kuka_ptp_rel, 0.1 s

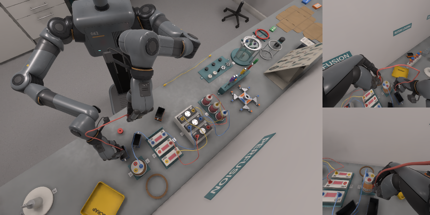R joints 59 54 -57 99 61 -54 65, 677 -78 1010, -5 42 -91, 100 4 -3, 0, tips 14 41 122, 25 60 126, 6 47 121, -13 42 57. L joints 85 46 -40 97 68 -92 78, 628 20 1299, 3 -40 -92, -99 -12 1, 0, tips 17 -43 122, 25 -62 127, 6 -33 114, -14 -43 56. Torso joints 665. Base. Camera 823 42 1780, -37 16 -92, 28 96 6

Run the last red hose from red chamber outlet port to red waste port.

R: PTP_REL {A1 2.15, A2 -1.85, A3 -0.04, A4 -3.01, A5 0.74, A6 -0.89, A7 -1.19}
L: PTP_REL {A1 -3.12, A2 2.12, A3 0.37, A4 2.43, A5 -1.11, A6 0.90, A7 0.54}
